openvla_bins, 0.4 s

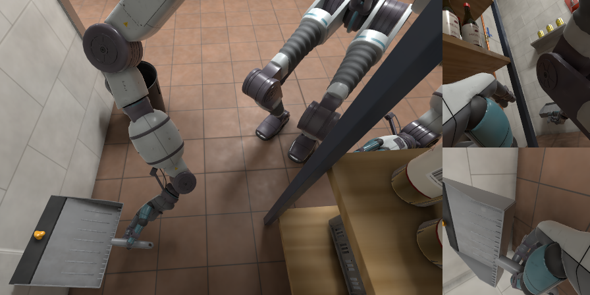R -292 296 688, -34 68 -65, -57 41 71, 17, tips 18 51 152, 30 90 154, 5 86 154. L 410 41 698, -80 45 40, 45 1 89, 119, tips 21 14 152, 30 -130 154, 6 -130 154. Camera 978, -1 -49 -87

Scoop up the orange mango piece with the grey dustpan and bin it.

140 121 117 129 137 122 4 128 128 128 129 129 129 128 128 128 128 128 128 128 128 128 255 128 128 128 128 128 128 128 128 128
